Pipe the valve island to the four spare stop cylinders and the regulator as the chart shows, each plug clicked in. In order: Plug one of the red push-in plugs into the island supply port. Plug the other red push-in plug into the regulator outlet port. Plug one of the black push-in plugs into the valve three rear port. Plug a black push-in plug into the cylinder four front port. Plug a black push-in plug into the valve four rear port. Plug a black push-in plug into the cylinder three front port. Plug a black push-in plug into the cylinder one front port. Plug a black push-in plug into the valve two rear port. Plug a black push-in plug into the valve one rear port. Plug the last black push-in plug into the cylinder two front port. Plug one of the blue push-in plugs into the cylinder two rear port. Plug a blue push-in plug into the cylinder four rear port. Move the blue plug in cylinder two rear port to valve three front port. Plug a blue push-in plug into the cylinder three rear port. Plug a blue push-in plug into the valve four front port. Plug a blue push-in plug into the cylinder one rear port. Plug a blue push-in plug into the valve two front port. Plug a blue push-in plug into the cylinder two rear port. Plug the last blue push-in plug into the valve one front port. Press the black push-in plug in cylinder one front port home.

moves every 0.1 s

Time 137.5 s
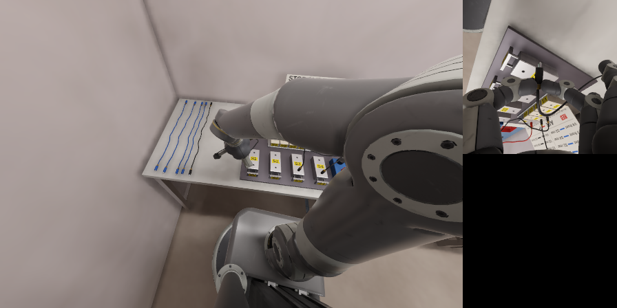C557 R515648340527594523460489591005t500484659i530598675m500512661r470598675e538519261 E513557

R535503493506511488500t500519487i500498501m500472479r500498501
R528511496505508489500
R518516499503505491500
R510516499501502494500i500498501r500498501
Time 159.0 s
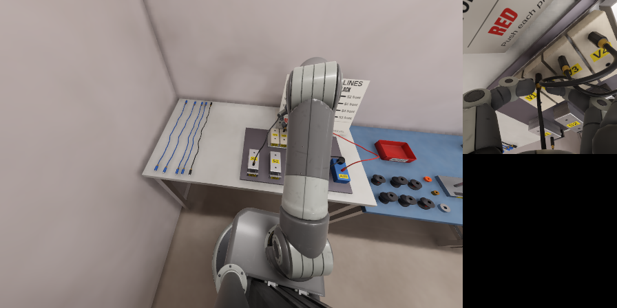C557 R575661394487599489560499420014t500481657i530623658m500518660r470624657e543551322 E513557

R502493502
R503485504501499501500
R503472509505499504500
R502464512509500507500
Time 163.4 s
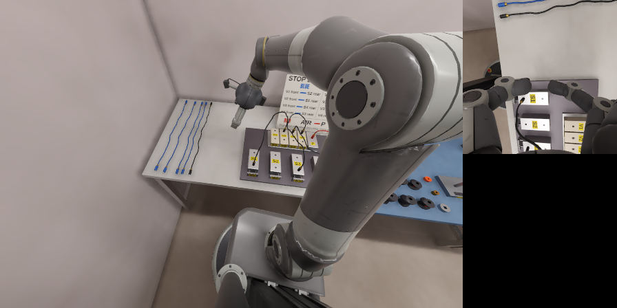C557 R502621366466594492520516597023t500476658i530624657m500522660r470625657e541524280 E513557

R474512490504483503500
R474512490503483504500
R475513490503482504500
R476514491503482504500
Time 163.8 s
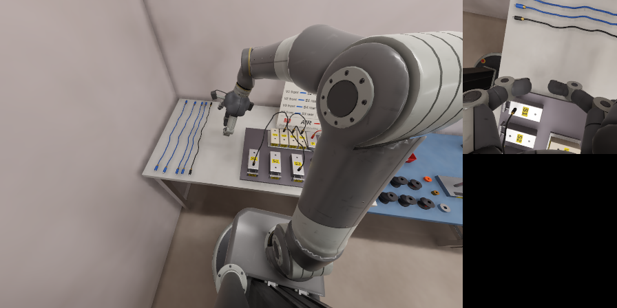C557 R490627361465593487492511599023t500476658i530624657m500522660r470625657e539524282 E513557

R475514491503482504500
R475514492502483504500
R475514493502483504500
R476515493502482504500
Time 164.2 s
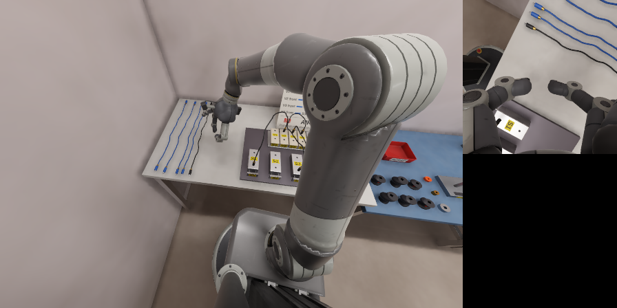C557 R479633357464591480465506593023t500476658i530624657m500522660r470625657e537527288 E513557

R477515493501482505500
R477516494500482505500
R477516495501483505500
R476516494501483505500
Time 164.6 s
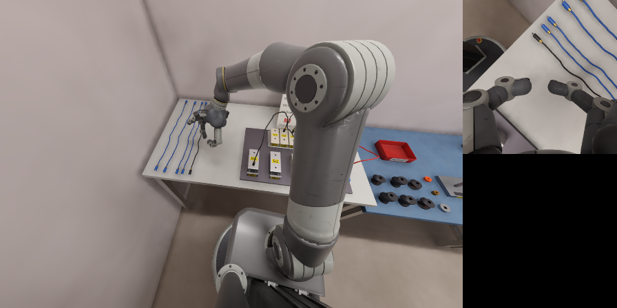C557 R469640354464589471440502580023t500476658i530624657m500522660r470625657e535532297 E513557

R476517494500482505500
R477519494499482505500
R476520494499483505500
R476521493499483505500
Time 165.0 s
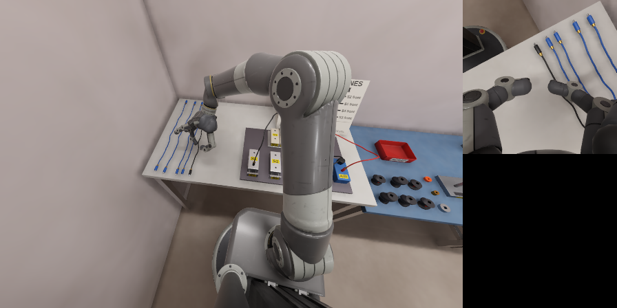C557 R458648351467586461420497561023t500476658i530624657m500522660r470625657e531540308 E513557

R476523492498482504500
R477526492498483504500
R480527491498486504500
R485525491499490503500
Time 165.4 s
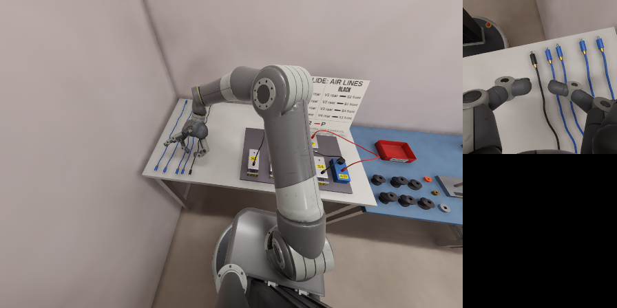C557 R448659347473582450408494539023t500476658i530624657m500522660r470625657e524551319 E513557

R491521492500494502500
R495515494500497501500
R499507497
hold
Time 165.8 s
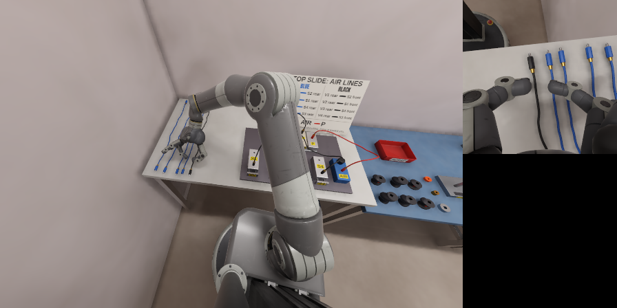C557 R446666345475582448406492533023t500476658i530624657m500522660r470625657e522556322 E513557

hold
hold
R499504494
R499509488
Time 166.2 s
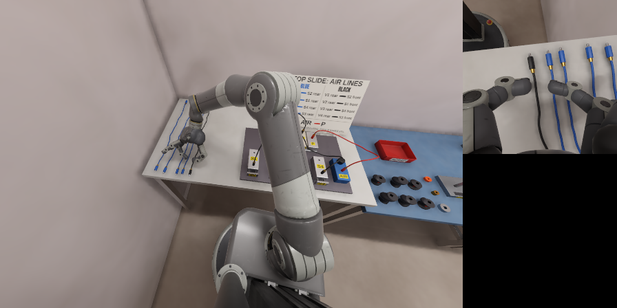C557 R446666344475582448406492533023t500476658i530624657m500522660r470625657e522555322 E513557

R498515483500501500500
R498520482e495499498
R499521486
R499518491
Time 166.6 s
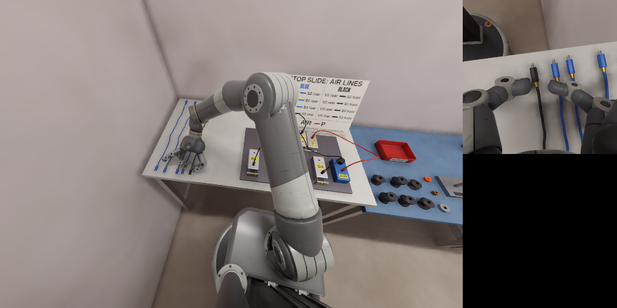C557 R445674337475582448406492534023t500476658i530624657m500522660r470625657e520556322 E513557

R500513496
R501508499500501500500
hold
R501502500
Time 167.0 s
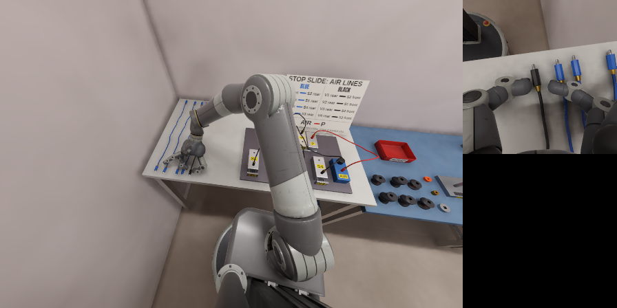C557 R445678336474582448406492534023t500476658i530624657m500522660r470626656e520557323 E513557

R500502500500500499500r500498501
Rt500505500m500495500
Rr500499501
hold
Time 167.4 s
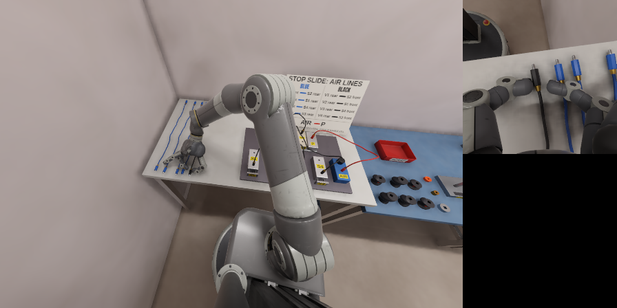C557 R445678336474582449406492534017t500479657i530624657m500519660r470626655e519557323 E513557

Rt500503500m500495500
Rt500503500m500495500r500498502
hold
Rt500503500m500495500
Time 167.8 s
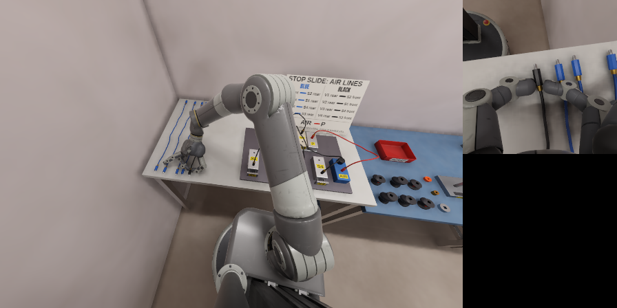C557 R445678336474582449406492534009t500482657i530624657m500514660r470626655e519557323 E513557

Rt500503500m500495500
Rt500502499i500500501m500495498r500498502
Rt500503498i500499502m500495497r500496503
R500499500i500496504m500494497r500496504
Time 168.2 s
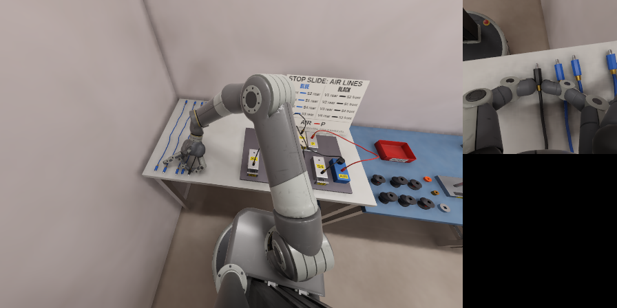C557 R445678336474582449406492534006t500483658i530625656m500512660r470626656e519557323 E513557

R500495500r500495504
R500490499t500504498r500493506
R500485500i500496503m500493497
R500483500t500505498i500494504m500493496r500492506
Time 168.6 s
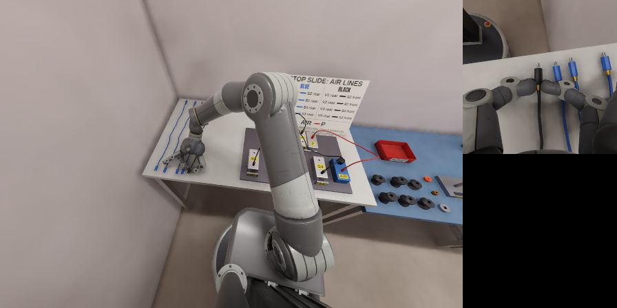C557 R445674336475582449406492534006t500483658i530621661m500512660r470619662e520555321 E513557

R500485500i500493506m500492496r500492506
R500490499t500506497i500492506m500491495r500492506
R500495500t500507497i500492505m500490495r500492505
Rt500507496i500496503m500489494r500494504
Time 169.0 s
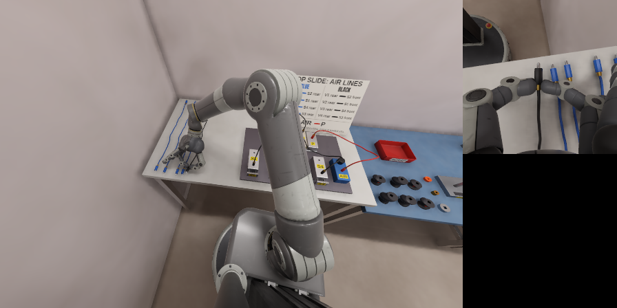C557 R445670336475582449406493534005t500483658i530611668m500512660r470610668e521553319 E513557

Rt500508496i500495503m500488494r500495503
Ri500493504m500487493r500494503
R502496499t500509495i500495503r500494503
R505489499i500494503m500486492r500494503
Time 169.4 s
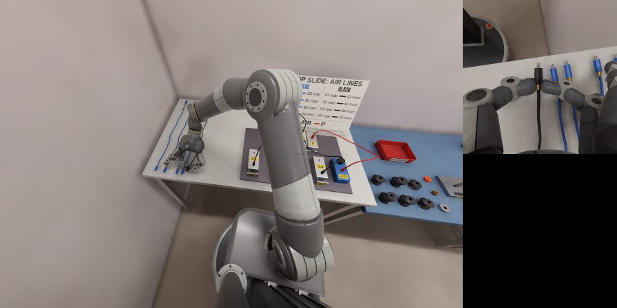C557 R445669336475582448406493534005t500483658i530605672m500511660r470603672e521552319 E513557

R511480498498499501500i500494503r500493503
R519471496497498501500
R527464495496498501500t500510494i500494503m500485491r500496502
R531461493495497502500t500511494m500483490
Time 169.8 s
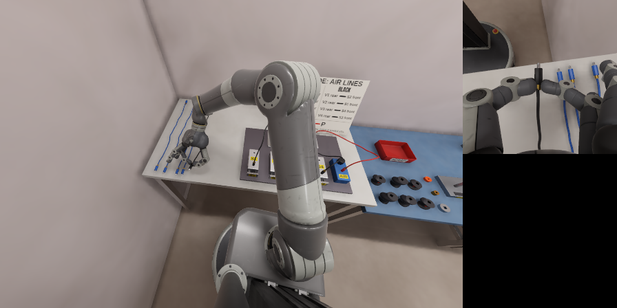C557 R453657334474580445406492533005t500483658i530599674m500511660r470596675e528546314 E513557

R533460492495497502500t500512493i500498501m500482489r500500501
R535461492494497501500i500501499r500502499
R536461492494497501500t500513493i500503498m500481488r500503498
R536462494494496501500t500513492i500504498m500480487r500504498
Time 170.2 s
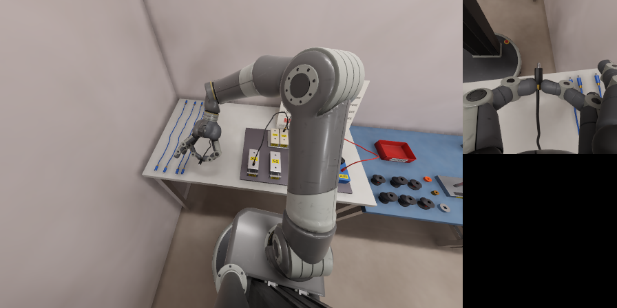C557 R468640331474575439405491530005t500483659i530598675m500511661r470597675e537537306 E513557

R537463497495496501500i500504498m500479487r500504498
R538465501496495501500t500514491m500479486
R540468508498494500500m500478486
R542472516500493499500
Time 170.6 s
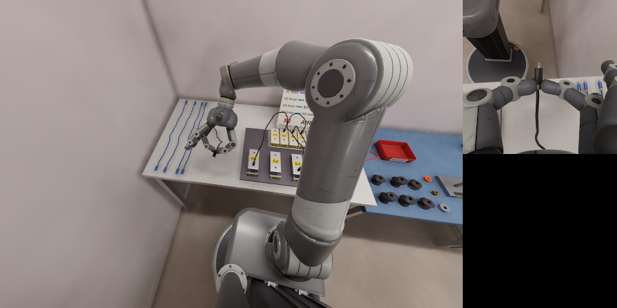C557 R484624332477572435403490524005t500483659i530601673m500511661r470601673e544532299 E513557

R542478523502492499500t500515490m500477484
R540483529504491499500t500516490i500499501m500476484r500499500
R537489534506491499500
R535495538507491499500t500517489i500498501m500475483r500498501
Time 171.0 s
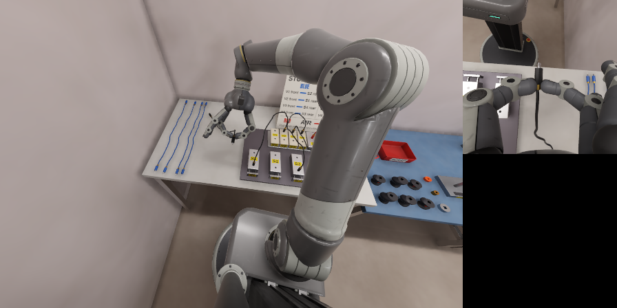C557 R502616344484577438401489512005t500483659i530601673m500511661r470600673e549533300 E513557

R533499540508491499500
R531502543510490499500t500517488i500497501m500474481r500498501
R529505544511490500500
R528507544512491500500t500518487i500498501m500473480r500497501
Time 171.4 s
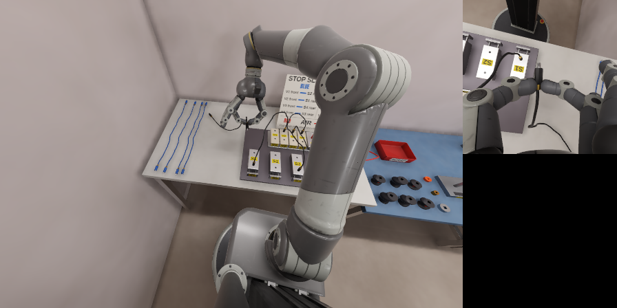C557 R516617362492585448401489496005t500483659i530598675m500511661r470598674e552538307 E513557

R528509545512492501500
R528509545512491501500t500519487i500498501m500472480r500498501
R529509544511491502500
R530508543511491502500
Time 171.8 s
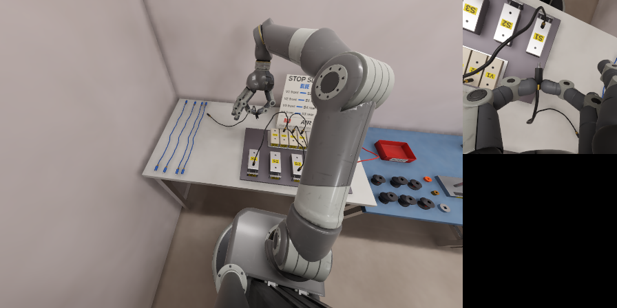C557 R528621382496592461402488482005t500483659i530597675m500511661r470596675e555544313 E513557

R533508541511490503500i500498501r500499501
R536508539510489503500
R541506531507489503500
R545502519503488503500
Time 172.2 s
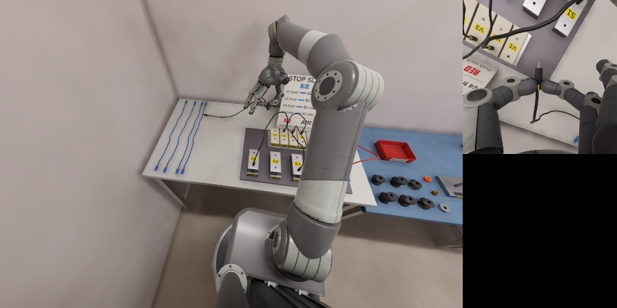C557 R543624398496596472407486465005t500483659i530595676m500511661r470595676e560551319 E513557

R546502505503489503500
R541506493506491505500
R531510488510493508500
R518513491514496509500
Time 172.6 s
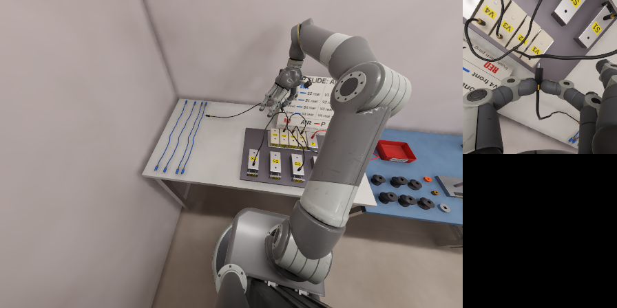C557 R560627397491597480415482451004t500484659i530595676m500511661r470595676e570548313 E513557

R508515495516499509500
R502515497516500510500t500520487m500471479r500499500
R501516498517500510500
R501518499517500510500
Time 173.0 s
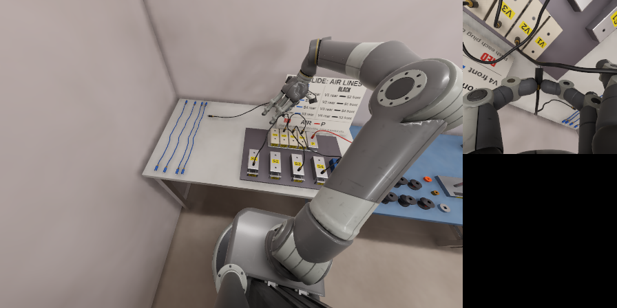C557 R562634396478597502418483446004t500484659i530595676m500511661r470594676e579540299 E513557

R499522499516500511500
R499525500516500511500
R499528500516500510500
R499528500514500508500
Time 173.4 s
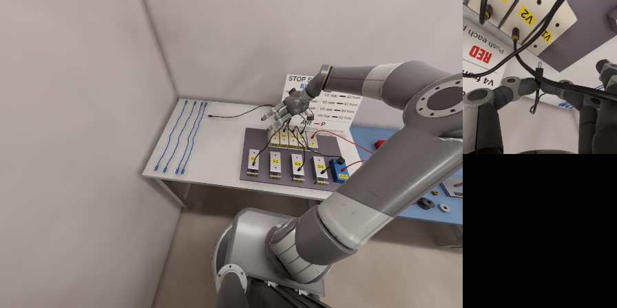C557 R562644396464590524421484441004t500483660i530595676m500511661r470594676e589540290 E513557

R498526501511500507500
R497522502508501505500
R498515501505501503500
R499506500502500502500
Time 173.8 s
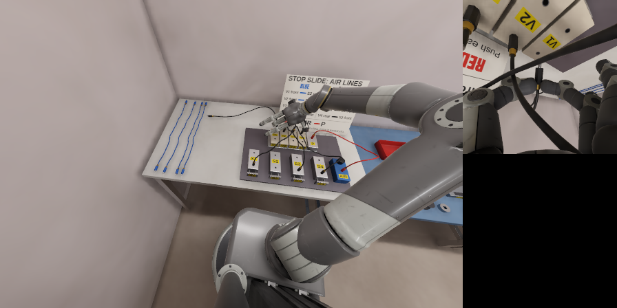C557 R561654397457583535421485440004t500483660i530595676m500511661r470594676e598545288 E513557

Rt500519487i500499500m500473481
Rt500516489i500496501m500477485r500497501
Rt500513492i500494502m500482490r500495502
Rt500511493i500498501m500485491r500497501
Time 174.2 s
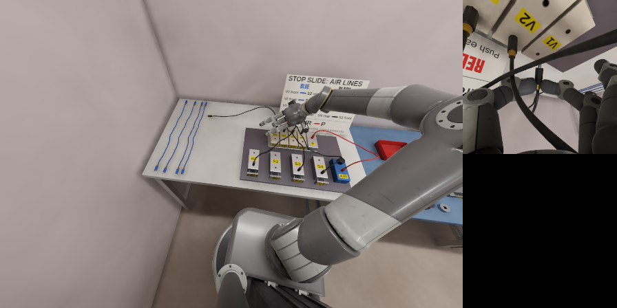C557 R561654397457583535422485440004t500483660i530591677m500511661r470592677e599546288 E513557

R499502500502500500500i500501500r500500501
R499504500503500499500i500503499m500484491r500503499
R499507499504500499500
R499510500505500499500
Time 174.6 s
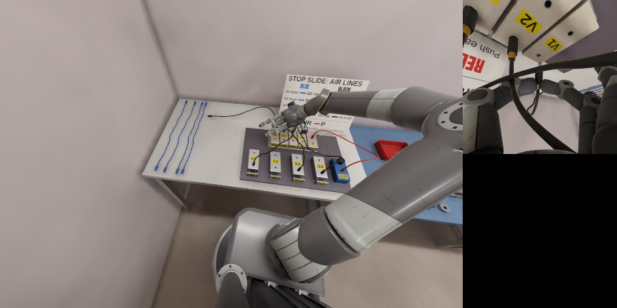C557 R560656397458582538421488439004t500483660i530592677m500511661r470593677e600546287 E513557

R499510500505500499500
R498508500504500500500e510508497
R498505501e509508499
R499504502e504505502
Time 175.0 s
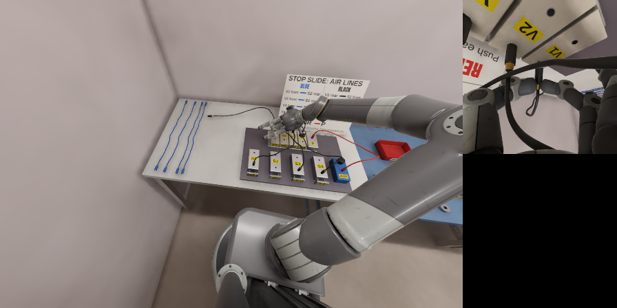C557 R560659397458580543421492439004t500483660i530593677m500511661r470594677e604549287 E513557

R498503504e500502504
R497503503e500502504
R499503501e501502502
R500503500e501501501
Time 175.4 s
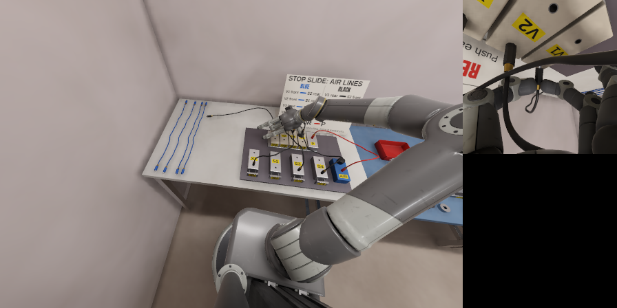C557 R559660399458580543421492439004t500483660i530593677m500511661r470594677e604550288 E513557

R501502498498500498500t500512493i500502499m500483490r500501500e494496503
R502501497494499494500t500514491m500480487e482489507
R502500496492499492500t500516490m500478485
R501500496491499491500t500517489m500475483
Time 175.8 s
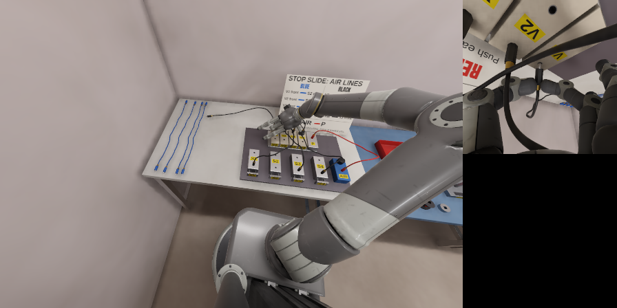C557 R560660398463585537421493439004t500483660i530594676m500511661r470595676e597546291 E513557

R501500496491500491500t500519487m500473481
R501500496491500491500t500521486m500470478
R501501496490500491500
R501501496490500491500
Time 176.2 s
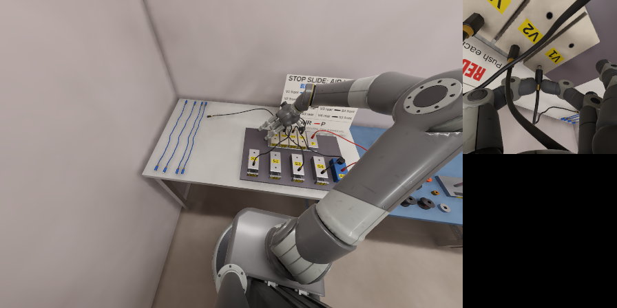C557 R560659397475593526421496439004t500483660i530595676m500511661r470595676e586542296 E513557

R501501496491499491500
R501502495491500491500
R501503496492500493500
R499505498496500496500
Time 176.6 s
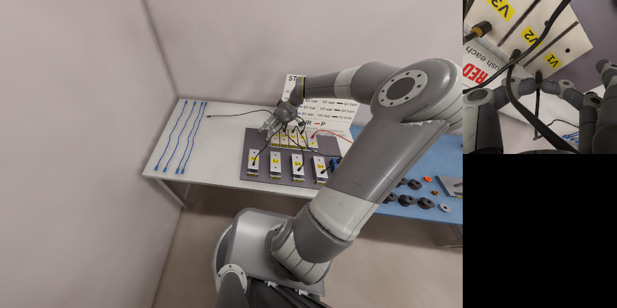C557 R561659395486598514421498438004t500483660i530595676m500511661r470595676e578541301 E513557

R500507498
R501508497
R500509497
R501510497
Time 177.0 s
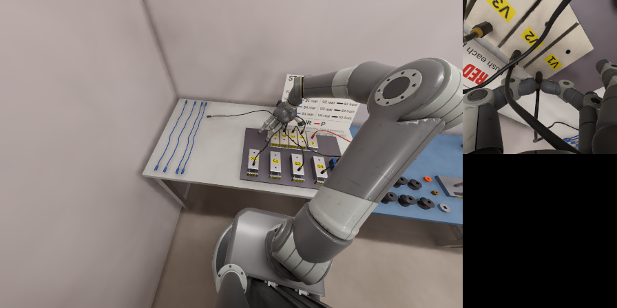C557 R561660395488598514421499439004t500483660i530595676m500511661r470595676e577541301 E513557

hold
R499510498498500500500
R498507500
hold
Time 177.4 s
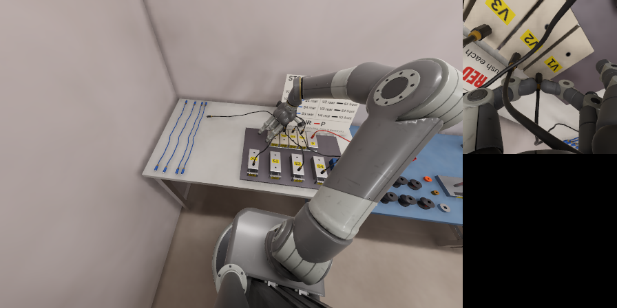C557 R561661395488598514421499439004t500483660i530595676m500511661r470595676e577541302 E513557

hold
hold
hold
R500500501500500500500
hold
